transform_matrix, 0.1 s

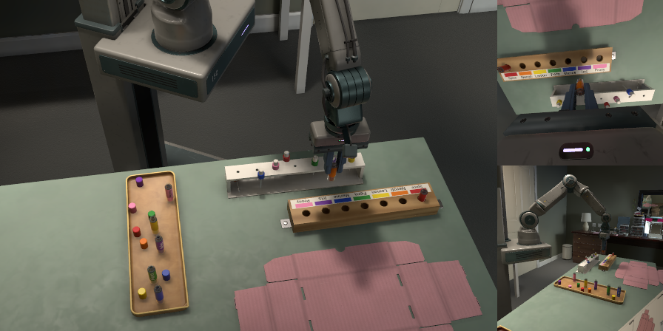R 528 -256 135, -1 0 -100, -86 -50 0, 14. Base. Camera 659 -1085 1091, -24 61 -76, 93 37 0
matrix: 0.502 -0.865 -0.005 0.528 -0.865 -0.502 0.000 -0.256 -0.002 0.005 -1.000 0.135; gripper: 0.014
base: 0.000 0.000 0.000

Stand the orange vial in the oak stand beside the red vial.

matrix: 0.502 -0.865 0.000 0.586 -0.865 -0.502 -0.001 -0.238 0.001 0.000 -1.000 0.134; gripper: 0.008
